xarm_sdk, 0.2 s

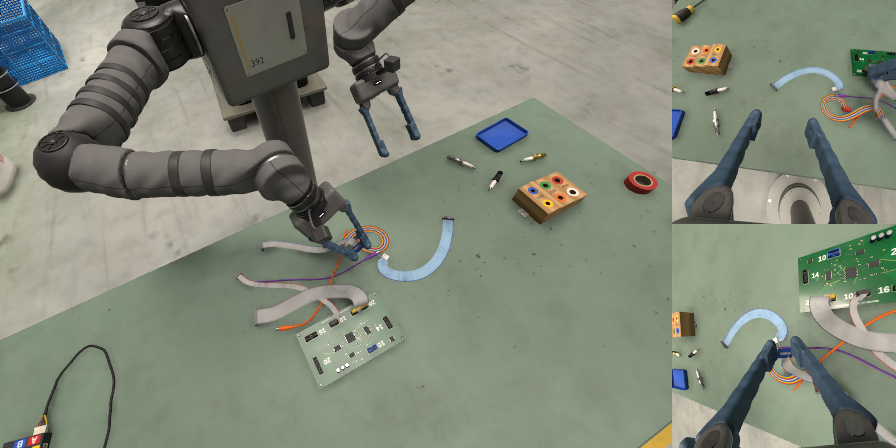R 609 -85 104, 37 37 -85, 6 -92 -38, 21. L 455 133 167, 66 6 -75, -6 -99 -13, 70. Camera 898 -252 692, -51 22 -83, 51 85 -9
right.set_servo_cartesian([609.4, -84.9, 104.1, -155.9, -21.2, -5.5])
right.set_gripper_position(144)
left.set_servo_cartesian([455.1, 133.1, 166.6, -170.2, -40.6, -10.1])
left.set_gripper_position(480)

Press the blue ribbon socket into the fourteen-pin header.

right.set_servo_cartesian([629.6, -86.4, 103.4, -155.9, -15.2, -15.5])
right.set_gripper_position(107)
left.set_servo_cartesian([455.0, 133.1, 166.7, -170.2, -40.6, -10.1])
